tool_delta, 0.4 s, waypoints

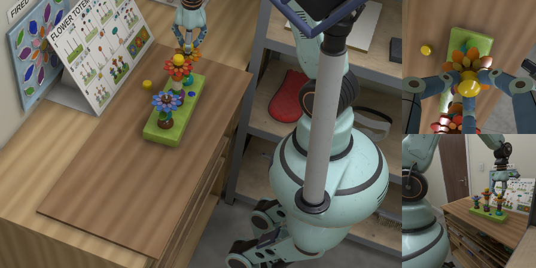R 52 1177 1416, 0 100 0, 84 0 -54, 26, tips 0 -21 146, 18 10 146, -19 10 146. Base. Camera 1378, 6 74 67, 100 -8 0

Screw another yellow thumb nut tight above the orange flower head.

R499500499500500487503t500498500i502501500m498501500
